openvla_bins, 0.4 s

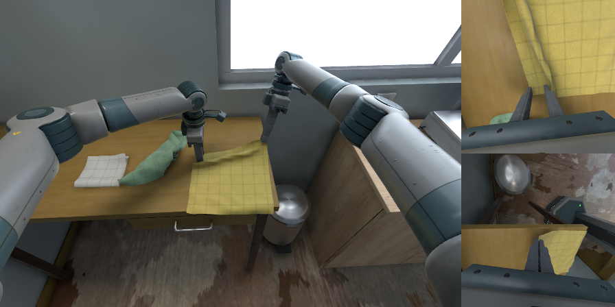R 124 -56 825, -23 87 44, 5 46 -89, 2. L -111 10 831, 0 66 75, 5 75 -66, 31. Base. Head -3 49. Camera 1487, 0 -66 -76

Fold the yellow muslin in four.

128 128 128 128 128 128 0 128 129 127 128 128 128 45 128 128 128 128 128
